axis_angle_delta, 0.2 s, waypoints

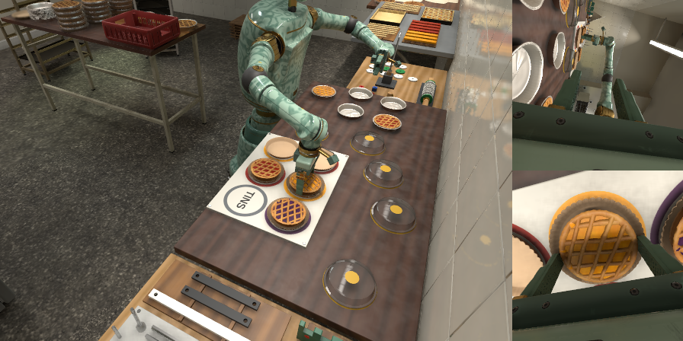R 452 -668 40, 1 0 -100, 1 -100 0, 106. L 511 118 139, 1 -100 -1, -1 -1 100, 47. Base. Camera 662 -1465 790, -33 67 -66, 89 45 0

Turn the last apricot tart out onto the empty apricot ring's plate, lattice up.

right position: 0.0 0.0 0.4; rotation: -0.32 -0.94 0.09 0.1
left rotation: -0.35 -0.94 0.02 0.1
base: 0.0 0.0 0.0
